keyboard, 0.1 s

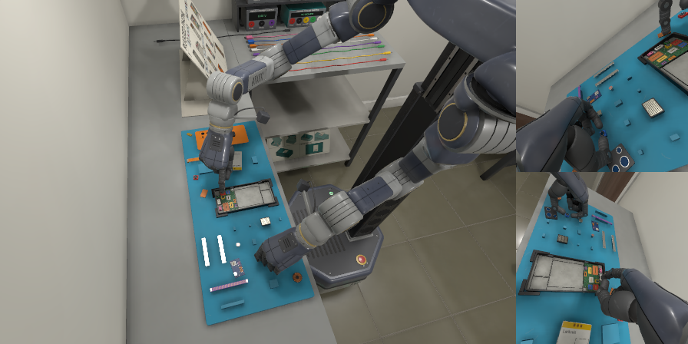R -59 653 462, 5 98 18, -26 19 -95, 0, tips 33 78 94, 29 110 121, 5 40 64, -10 37 59, -22 38 55. L 80 706 232, 0 100 1, 94 0 34, 6, tips 17 -32 106, 18 -62 108, 7 -44 74, -10 -40 66, -22 -39 59. Base. Camera 1518, 4 82 57, 100 -5 0

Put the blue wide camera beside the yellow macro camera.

L> x5
